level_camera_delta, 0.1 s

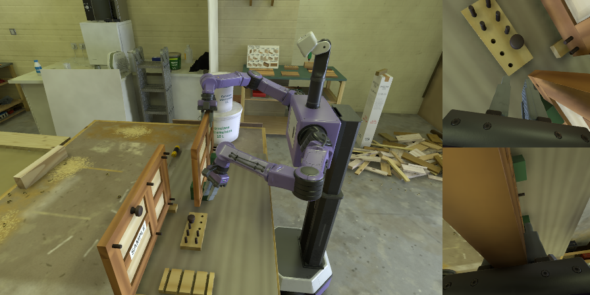R -72 582 1208, -4 92 -38, 99 0 -10, 28. L -53 736 848, -35 93 -14, -61 -12 78, 23. Base. Camera 866, 0 51 86, 100 0 0

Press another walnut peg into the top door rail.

R497512500499500499490 L485501435507500477500 B500500500
